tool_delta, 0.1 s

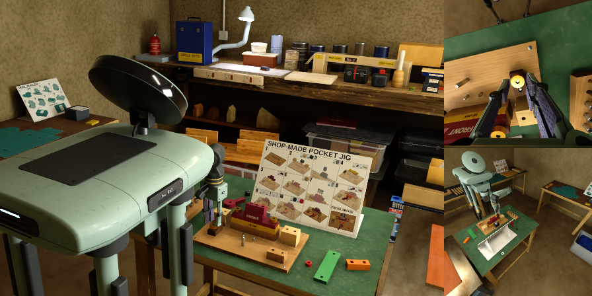R -14 779 1297, 1 100 0, -76 1 65, 32. Base. Camera 1691, 1 36 93, 100 -2 0

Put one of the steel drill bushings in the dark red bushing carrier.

R484515473500500494497 B500500500
